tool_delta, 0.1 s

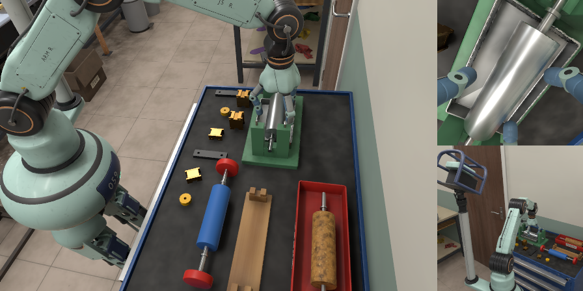R 93 545 601, 0 100 0, 97 0 -23, 80, tips 0 -48 147, 41 24 147, -41 24 147. Base. Camera 1572, -9 74 67, 99 12 0

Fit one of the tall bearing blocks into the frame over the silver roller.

R500498471500500500499t500501500i500500500m501500500 B500500500
